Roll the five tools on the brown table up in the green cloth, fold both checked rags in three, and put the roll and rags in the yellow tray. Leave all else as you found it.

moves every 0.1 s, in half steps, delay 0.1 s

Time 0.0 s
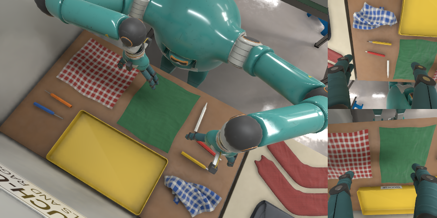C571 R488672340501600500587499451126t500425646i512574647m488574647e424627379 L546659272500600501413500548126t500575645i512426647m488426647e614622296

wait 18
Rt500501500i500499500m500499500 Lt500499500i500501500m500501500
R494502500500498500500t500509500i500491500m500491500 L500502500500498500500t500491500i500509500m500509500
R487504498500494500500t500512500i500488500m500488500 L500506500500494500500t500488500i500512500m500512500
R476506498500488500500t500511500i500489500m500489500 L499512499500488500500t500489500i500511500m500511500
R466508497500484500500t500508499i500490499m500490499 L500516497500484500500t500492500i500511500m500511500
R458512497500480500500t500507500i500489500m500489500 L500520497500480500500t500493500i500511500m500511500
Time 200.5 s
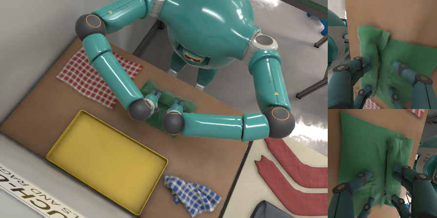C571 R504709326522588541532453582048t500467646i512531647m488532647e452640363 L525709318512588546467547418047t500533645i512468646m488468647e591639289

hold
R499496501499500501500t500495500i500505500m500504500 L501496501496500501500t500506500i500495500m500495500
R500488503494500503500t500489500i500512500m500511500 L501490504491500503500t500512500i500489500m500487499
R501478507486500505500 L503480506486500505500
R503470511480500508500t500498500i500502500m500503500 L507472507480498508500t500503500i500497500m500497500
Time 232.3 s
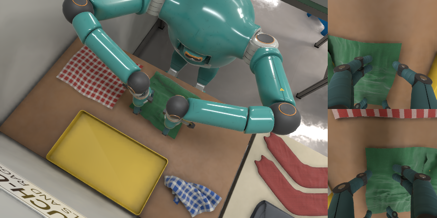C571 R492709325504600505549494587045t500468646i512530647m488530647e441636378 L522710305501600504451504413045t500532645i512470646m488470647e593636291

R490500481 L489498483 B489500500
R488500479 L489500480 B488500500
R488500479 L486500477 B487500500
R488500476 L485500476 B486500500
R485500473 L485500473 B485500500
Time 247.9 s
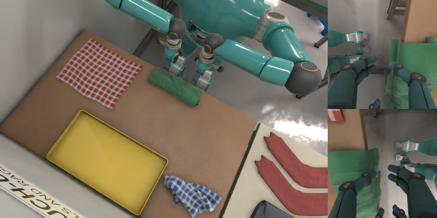C571 R523711378502600500549499587026t500478646i512521647m488521647e455632406 L555712364500600500451500413026t500523646i512479647m488479647e609629319

R512496521507500496500t500495500i500505500m500505500 L510494519507500496500t500505500i500495500m500495500
R513488519506500497500 L507486518506500497500
R514482520503500497500t500494500i500506500m500506500 L507484518504500499500t500506500i500494500m500494500
R514480514503500497500t500497500i500504500m500504500 L505482514504500499500t500503500i500496500m500496500
R508476500t500494500i500506500m500506500 L497476500503500500500t500506500i500494500m500494500
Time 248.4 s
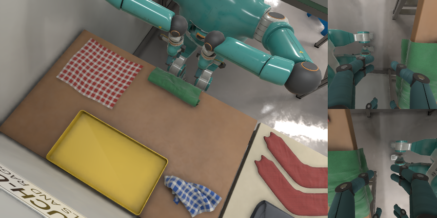C571 R526709383505600505549493587038t500471646i512527647m488527647e456632406 L557710370503600506451507413038t500529646i512473647m488473647e609628319

R502470482499500499500t500497500i500504500m500504500 L486468486500500503500t500503500m500496500
R497466475496500499500t500494500i500506500m500506500 L482466479t500506500i500494500m500494500
R496466473t500497500i500504500m500504500e503482509 L479466479499500504500t500503500i500497500m500497500
R498466472497500500500t500494500i500505500m500506500 L479466479t500505500i500495500m500495500
R496468470496500501500t500496500m500504500 L480468477497500503500
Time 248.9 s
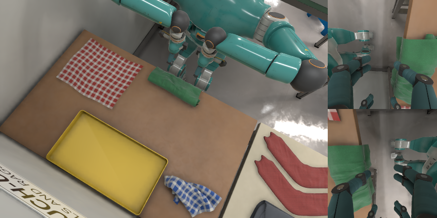C571 R527701379507600504549493587052t500465646i512534647m488534647e456628408 L554702366501600507451506413052t500535646i512466647m488466647e613626320

R491484465496500501500t500495500i500504500m500504500 L476484467t500505500i500495500m500495500
R484500457496500501500i500504500m500503500 L471500459497500503500
R479508453t500497500i500504500m500503500 L468506453497500503500t500504500i500496500m500496500
R478508452497500500500t500497500i500504500m500504500 L468506453497500503500t500504500i500496500m500496500e494506497
R479508453496500501500t500497500 L468506453497500503500
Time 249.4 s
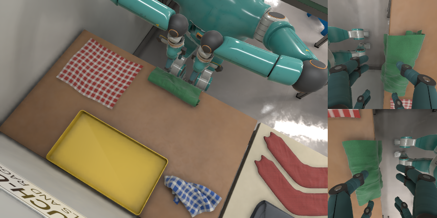C571 R523698369505600501549496587063t500459646i512539647m488539647e457629407 L547698357499600505451504413063t500541646i512461647m488461647e613627320

R479506453496500501500t500496500i500504500m500504500e503506492 L467506454497500503500t500503500i500497500m500497500
R481506452496500501500e503506492 L468508456497500503500
R482506456i500502500e502510490 L471506456497500503500i500498500m500498500
R488504473497500500500e502508493 L482504473497500503500
L494502491
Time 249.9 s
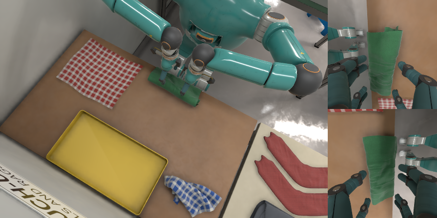C571 R518699356505600498549499587072t500455646i512544647m488544647e457632404 L538700344496600503451501413070t500544646i512457647m488457647e610630319

R500500500
hold
R500502500 L499502499
R499512496 L496510496
R496524493500502500500 L493522493501498501500
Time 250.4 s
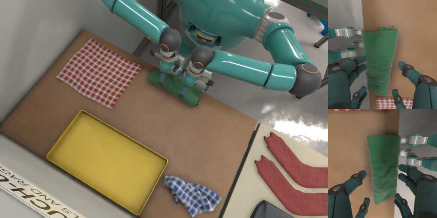C571 R517700355505600497549500587072t500455646i512544647m488544647e457632404 L538701343496600502451500413071t500545646i512456647m488456647e610630318

R496528490 L492528491
R496528490t500501500i500499500m500499500 L492528491t500499500i500501500m500501500
R497538494e502514490 L494536494
R499544499e499514493 L499542499m500500499
R500532500t500504500i500497500m500497500 L500534500t500496500i500503500m500503500
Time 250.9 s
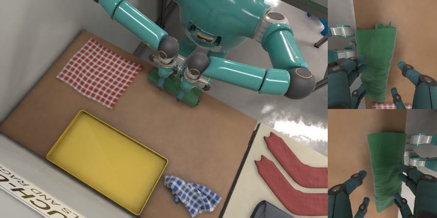C571 R516708352505600497550500587071t500455646i512543647m488543647e457636401 L536708341495600503451500413070t500544646i512457647m488457647e608634317

R500518500t500503500i500497500m500497500 L500518500t500497500i500503500m500503500
R501510501 L500508500t500497500
R500506500t500506500i500495500m500495500 L500508500t500499500
R500504500t500502500i500498500m500498500
Rt500500499i500499500m500499500
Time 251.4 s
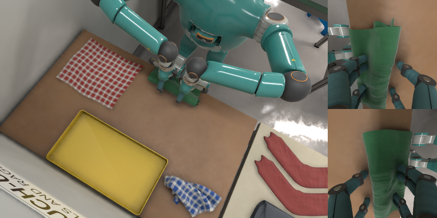C571 R516713353505600497549500587064t500459646i512540647m488540647e457638400 L536714341495600502451500413064t500541646i512459647m488459647e607637316

Rt500498500i500501500m500501500
Rt500501500i500499500m500499500 Lt500498500i500503500m500502500
Lt500496500m500503500
Lt500498500m500502500
Lt500497500i500503500m500503500
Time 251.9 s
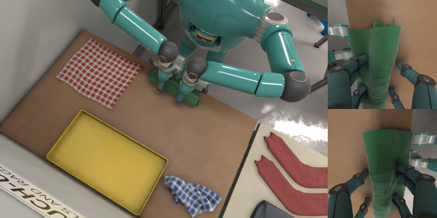C571 R516713353505600497549500587061t500461645i512539647m488539647e457638400 L536714341495600502451500413061t500539646i512461647m488461647e607637316

Lm500503500
Rt500504500i500497500m500497500 Lt500496500
Rt500502500m500498500 Lt500499500i500501500m500501500
Rt500504500m500497500 Li500501500
Rt500502500i500497500m500497500 Lt500499500i500503500m500503500
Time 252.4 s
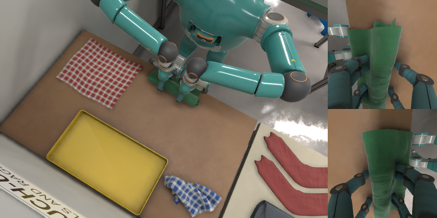C571 R516713353505600497549500587056t500463646i512537647m488537647e457638400 L536714341495600502451500413055t500536646i512463647m488464647e607637316

Rt500503500 Lt500496500
Rt500503500i500497500m500497500 Lt500497500i500503500m500503500
Lt500497500
Rt500507499i500495499m500495499 Lt500494499i500505499m500505499
Rt500508498i500494499m500494499 Lt500498500i500502500m500502500
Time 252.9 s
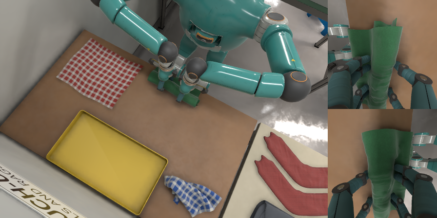C571 R516713353505600497549500587050t500467646i512534647m488533647e457638400 L536714341495600502451500413050t500533646i512466647m488466647e607637316

Lt500495499i500504500m500504500
Rt500503500i500496500 Lt500496499i500504500m500504500
Rm500498500 Lt500495499
Rt500499501i500499500m500499500 Li500504499m500504499
Rt500498501i500501501m500501501 Lt500496499m500504499
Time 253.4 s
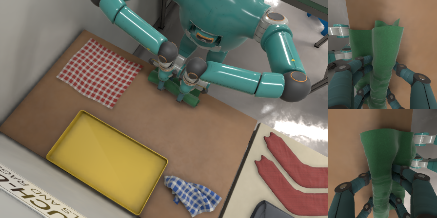C571 R516713353505600497549500587037t500474645i512528646m488528646e457638400 L536714341495600502451500413039t500527645i512471646m488471647e607637316

Ri500500501m500500501 Lt500495499i500504499m500505499
Rt500501500i500498500m500498500 Lt500494499
Rt500503500m500498500
Rt500507499i500495499m500496499 Lm500505499
Rt500507498i500495499m500496499 Lt500495499i500503500m500506499
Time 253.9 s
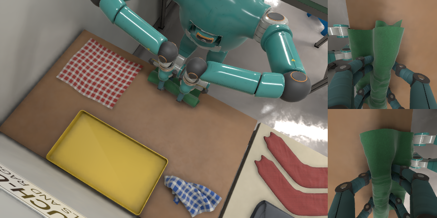C571 R516713353505600497549500587036t500473645i512527647m488527646e457638400 L536714341495600502451500413036t500526645i512473646m488471646e607637316

Rt500507498i500495499m500495499
Ri500494499
Lt500495499i500504499
Lt500497500i500503500m500505500
hold
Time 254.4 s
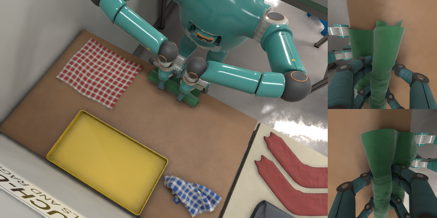C571 R517713353505600497550500587030t500477645i512525646m488523646e457638400 L536713341495600503451500413035t500525645i512474646m488472646e607637316

Lt500496499
Lt500495499i500504499m500506499
Lt500494499i500505499m500507499
Lt500496499i500504499m500506499
Rm500497500
L500504500
hold
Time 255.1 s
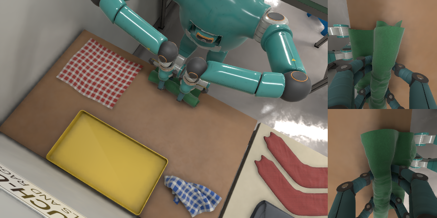C571 R516713353505600497550500587030t500477645i512524646m488523646e457638400 L536713341495600502451500413035t500524645i512474647m488471647e607637316

hold
Lm500506499
hold
hold
Rt500505499
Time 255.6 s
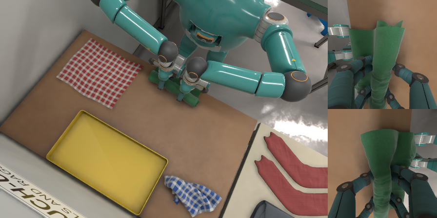C571 R517713353505600497550500587030t500477645i512524646m488523646e457638400 L536713341495600502451500413034t500524645i512474646m488472647e607637316

hold
hold
R497500497 L499498496
R494494494 L497494494
R490488487499498501500t500505499i500495499m500497499 L492488486
R486482480t500505499 L486482477499502499500t500495499i500503499m500506499
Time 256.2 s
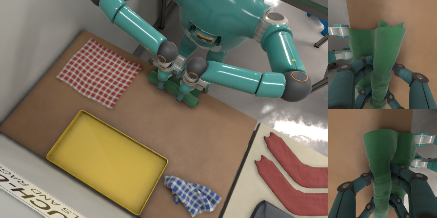C571 R516712352505600497549500587028t500478645i512523646m488523646e457638401 L535713340495600503451500413032t500523645i512475646m488473646e607636316

R482478470499500501500t500505499m500496499 L482478470497502500500t500495499i500503499m500505499
R478478466497500503500i500496499 L478480466m500504499
R476480462496500501500t500505499 L476480462497500503500i500503499m500504499e493492504
R476478462496500501500 L476478462i500503500
R476478462e507492496 L475476463497500503500t500496499
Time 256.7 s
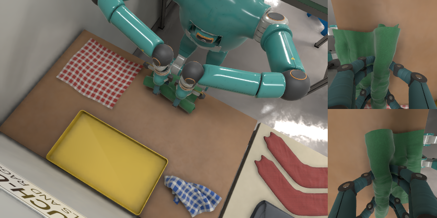C571 R510706343503600495549503587027t500479645i512522646m488523646e458637400 L530707331494600501450498413027t500521644i512477645m488476646e606635317

R478478463496500501500m500495499e507492496 L476478464496500501500i500503500
R478476463496500501500e509492494 L476476464496500501500m500504499
R478474463497500503500 L478476466497500503500m500505499
R478474463497500503500 L478474466497500503500i500503499
R479476464496500501500 L478474466496500501500
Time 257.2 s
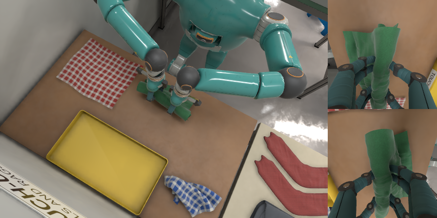C571 R504700333501600492549506587027t500479645i512522646m488523647e460635399 L524701321493600498451495413026t500521644i512477646m488477646e603634318

R481480469496500501500t500506498i500495499 L478478469496500501500
R482482473 L481480471497500503500
R489486480499500501500 L487486481497500503500
R493492487m500495499 L494492489t500497500i500502500
R497496494 L497498494i500502500m500502500
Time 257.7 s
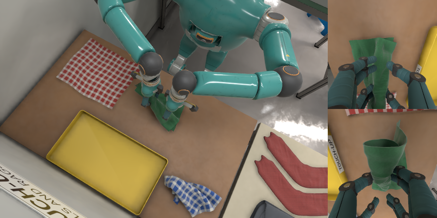C571 R500695325500600490549509587022t500481644i512519645m488522647e462635396 L519696314491600495450492414020t500517643i512480645m488481645e599634319

Rt500504499i500498500 Lt500502502i500500501m500500501
Lt500499502i500502502m500502502
Li500502501
Rm500494499 L500500500i500504501m500504501
Rt500505499 Lt500499500i500501500m500501500
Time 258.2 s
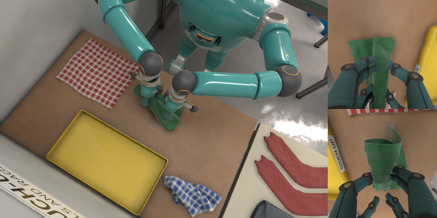C571 R499694325500599490549509587022t500481644i512518646m488522647e462635396 L519696314491599495451491414016t500516645i512482647m488483647e599634319

Lt500495499i500504499m500504499
Ri500498500m500494498 Lt500499500i500503500m500502500
Lt500501500
Ri500497499m500493498
hold
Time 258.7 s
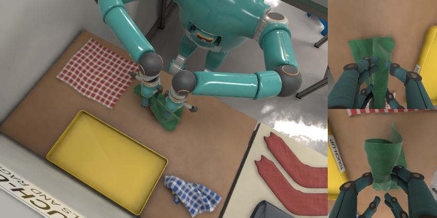C571 R499694325500599490549509587022t500482645i512518646m488522647e462635396 L519696314491599495451491413011t500514645i512486647m488486647e599634319

hold
hold
Ri500498500
hold
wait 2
Rt500506498
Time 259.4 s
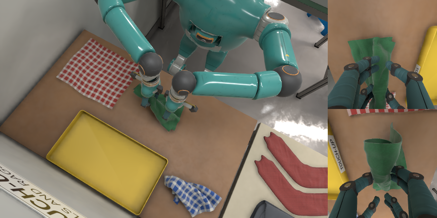C571 R499694325500599490549509587021t500482645i512517646m488522647e462635396 L519696314491599495451491413012t500515645i512486647m488486647e599634319

hold
hold
hold
hold
hold
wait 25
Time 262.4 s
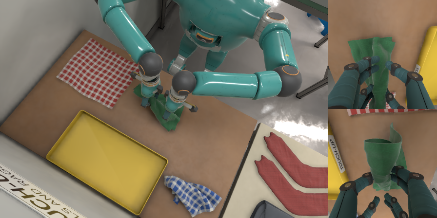C571 R499694325500599490549509587021t500482645i512517646m488522647e462635396 L519696314491599495451491413012t500515645i512486647m488486647e599634319

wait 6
R500500500 Li500499500m500499500
R499504501 L501500499t500509500i500491500m500491500
R497510500501500499500 L506500497t500514500i500486500m500486500
R493518501 L511500494500500497500
R491526503501500499500 L516500490t500501500i500498500m500498500
R490532504503500497500 L519500487503500497500t500505500i500494500m500494500
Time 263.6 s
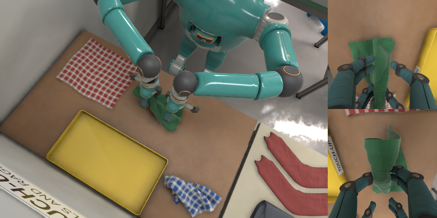C571 R498697325501600491549508587021t500482645i512517646m488522647e462636396 L521696313492600495451492413037t500528646i512474647m488474647e600634319

R489538503506500497500 L520502486504500496500t500512500i500488500m500488500
R489540500506500497500 L520504483503498494500t500513500
R489540500506500497500m500493498 L520508483503500494500
R492536500i500498499 L517510483506500494500
R494532500503500497500e500512494 L514508486
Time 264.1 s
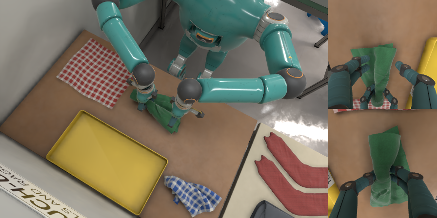C571 R495708326503600495549502587019t500483644i512516646m488522647e460642395 L526697309496600498450497413058t500539646i512463647m488463647e602635318

R494522500503500497500 L509506492503500497500
R497512500i500499500 L506502494503500497500
R500508500
hold
hold
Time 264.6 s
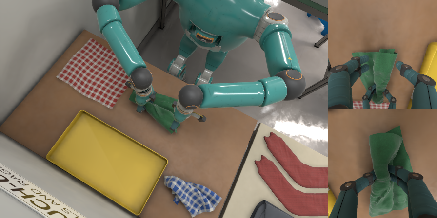C571 R494712326504600497549501587018t500483644i512515645m488521647e460644395 L528698307499600501451500413060t500539646i512463647m488462647e603636317

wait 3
R499504501503500500500t500504499
R500504503503500503500t500501500i500502501m500496499
R501506501501500504500t500494501i500507501m500501500
R501506501501500504500t500491501i500509501m500504500
R500504503501500504500i500509501
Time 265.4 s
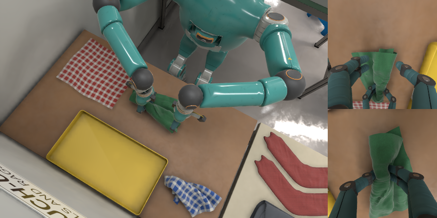C571 R495712326503600498549501587023t500480645i512518646m488521646e460644394 L528698307498600501451500413060t500539646i512463647m488462647e603636317

R500502503500500506500t500492500i500510501m500507500
R501502501
R501504501499500501500t500495500m500505500
R501504501499500501500t500495500i500504500m500505500
Ri500504500m500504500
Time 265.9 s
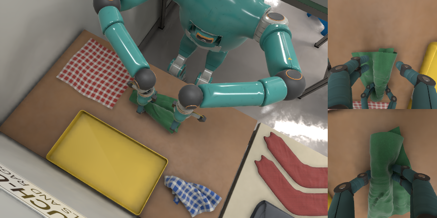C571 R495713326500600498549502587042t500470645i512529647m488529647e461644394 L528698307498600501451500413060t500539646i512463647m488462647e603636317

Rt500497500i500503500
hold
Rt500497500i500503500m500503500
Rt500497500m500503500
R500502500
hold
R500502500t500497500i500504500m500504500
Rt500497500
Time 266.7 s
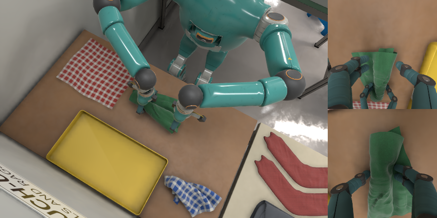C571 R495713326499600498549503587053t500464645i512534647m488535646e461644394 L528698307498600501451500413060t500539646i512463647m488462647e603636317

Ri500505500m500503500
hold
Rt500497500i500506500m500504500
R500502500t500497500i500506500
Rm500504500
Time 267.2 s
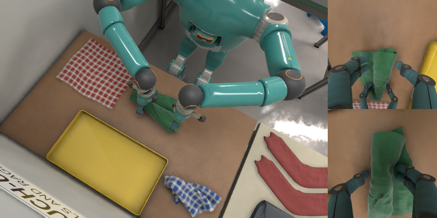C571 R495713326499600498549502587061t500461645i512539646m488538646e461644394 L528698307498600501451500413060t500539646i512463647m488462647e603636317

Ri500504500m500503500
Rt500497500i500506500m500505500
Rt500497500m500505500
Rm500505500
R501500501
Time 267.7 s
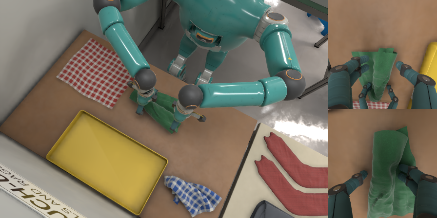C571 R495713326499600498549502587071t500457645i512545646m488544646e461644393 L528698307498600501451500413060t500539646i512463647m488462647e603636317

Ri500501500
Ri500500501m500501501
Ri500499501m500500501
Ri500498501m500499501
hold
Ri500497500m500498500
R499500499t500498500i500499500m500501500 L500502500t500505500i500494500m500494500
R497496500 L499504499t500507500i500492500m500493500
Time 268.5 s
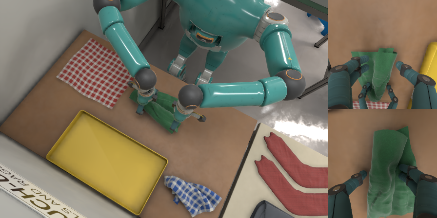C571 R495713327499600498549502587072t500456645i512545647m488545647e461644394 L528698307498600501451500413060t500539646i512463647m488462647e603636317

R491488503t500501500m500500499 L494510497
R484476507500502497500t500506500i500497500m500497500 L490518496
R476474512501502496500t500501500i500500499m500501499 L487524496t500503500i500497500m500497500
R462482518503500497500i500499500m500498500 L486530494
R452492522 L485532493499500499500t500502500
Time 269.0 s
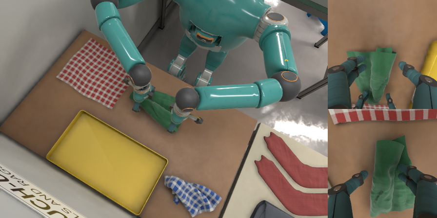C571 R491709328501600498550501587069t500458645i512543647m488545647e459643396 L526702306499600501451500413075t500547646i512454647m488455647e601638317

R452496522501500501500 L486530494
R459498521e481496527 L490526496
R473498512e490490518 L496518499
R484498507e493496513 L499510499
hold
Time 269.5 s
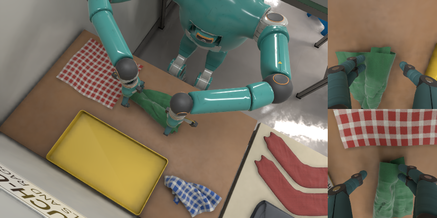C571 R480708333501600499550500587070t500456645i512543647m488543647e453642403 L523709305499600501451500413077t500548646i512454647m488454647e597642317

L500504500
hold
hold
R507504504499500501500
R514508511497500503500
R517510514497500503500
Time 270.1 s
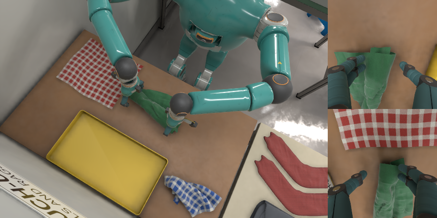C571 R480708334500600499550501587070t500456645i512543647m488543647e453642404 L523709305499600500451500413077t500548646i512454647m488454647e597642317

R517510512496498501500
R511512506496498501500
R506512503
R504514501499500501500
R504514501
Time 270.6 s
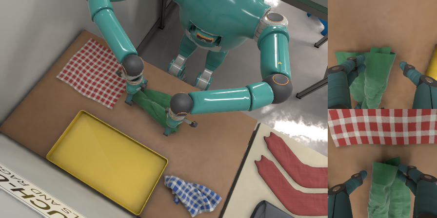C571 R484711336498600496549504587070t500456645i512543647m488543647e452643405 L523709305499600501451500413077t500548646i512454647m488454647e597642316

R503508500
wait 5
R500502500
hold
R501502501
R504502507
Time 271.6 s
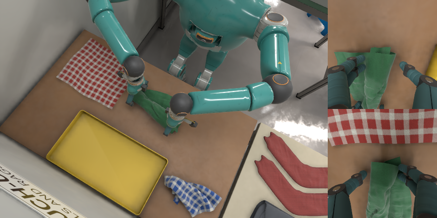C571 R484713336498600495549505587070t500456645i512543647m488543647e452643405 L523709305499600500451500413077t500548646i512454647m488454647e597642316

R507502513
R507502513
R507502513
R507502513i500500499
R507502513
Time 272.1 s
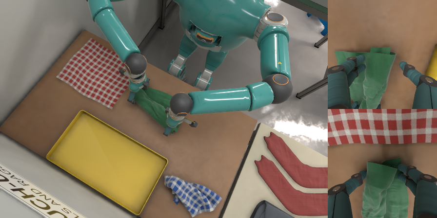C571 R486713339498600495549505587069t500456645i512543647m488543647e451643406 L523709305499600501451500413077t500548646i512454647m488454647e597642316

R507502513m500501500
R507502513i500501500
R507502513
R507502513499500501500
R507502513
